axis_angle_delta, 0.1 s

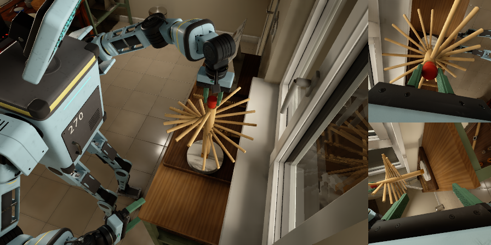R 404 -249 958, 42 83 -37, -17 -33 -93, 110. L 581 111 1231, 0 0 -100, -100 5 0, 35. Base. Camera 642 -460 1815, -17 60 -78, 96 27 -1

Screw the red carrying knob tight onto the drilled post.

right position: 0.0 0.0 0.0
left rotation: 0.00 0.00 -1.00 29.5; gripper: 2.8
base: 0.0 0.0 0.0
